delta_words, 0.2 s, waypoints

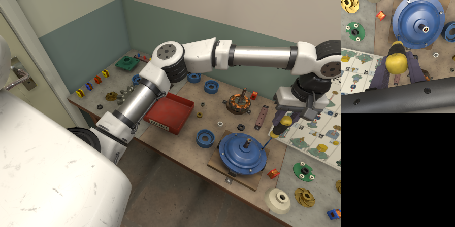R 339 471 350, -1 100 0, -99 -1 14, 30. Base. Camera 1499, 0 77 63, 100 1 0

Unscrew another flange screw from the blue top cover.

R down 4 away 1 ccw 30 close 10 B500500500
